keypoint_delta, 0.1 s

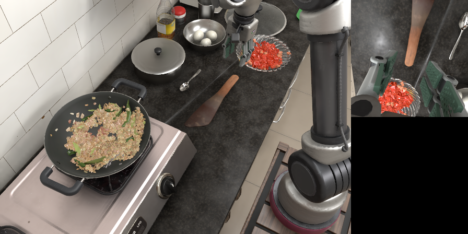R 198 794 881, -1 100 1, -76 -1 65, 53. Camera 941, -1 79 61, 100 1 0

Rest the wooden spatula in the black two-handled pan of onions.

R503561508503500510495499500
